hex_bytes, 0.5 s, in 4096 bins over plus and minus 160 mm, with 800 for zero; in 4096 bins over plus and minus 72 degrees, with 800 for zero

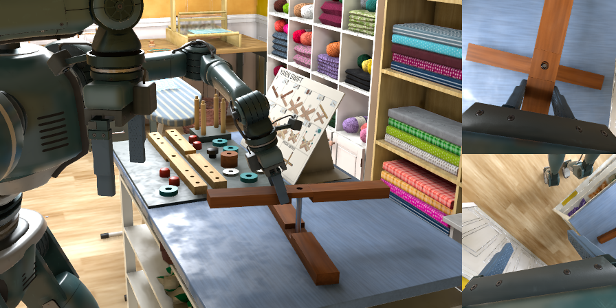R -140 274 736, 0 100 0, 17 0 99, 110. L 109 519 1239, 32 95 6, 19 0 -98, 47. Base. Camera 634, 0 33 95, 100 0 0

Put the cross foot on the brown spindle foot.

8008008008008008000007E0804858800800800A94800800800
